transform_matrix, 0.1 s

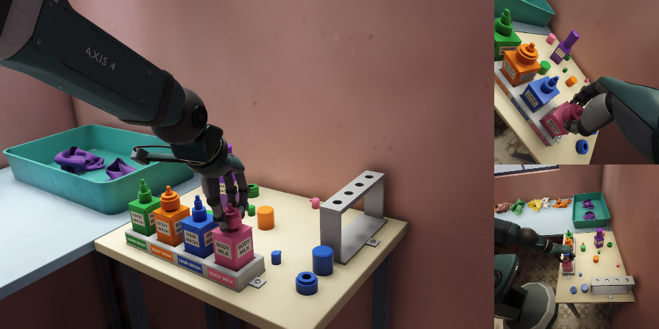R 511 82 916, 2 -5 -100, 97 22 1, 30, tips 14 24 124, 24 69 126, 7 69 125. Base. Camera 7 -395 1269, 71 61 -35, 63 -78 -7
matrix: -0.224 0.975 0.020 0.511 0.973 0.224 -0.053 0.082 -0.056 0.007 -0.998 0.916; gripper: 0.030; thumb: 0.014 0.024 0.124; index: 0.024 0.069 0.126; middle: 0.007 0.069 0.125
base: 0.000 0.000 0.000

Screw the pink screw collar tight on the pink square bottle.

matrix: 0.151 0.987 0.046 0.510 0.964 -0.157 0.214 0.080 0.219 0.012 -0.976 0.916; gripper: 0.014; thumb: 0.016 0.038 0.121; index: 0.023 0.061 0.124; middle: 0.007 0.063 0.123
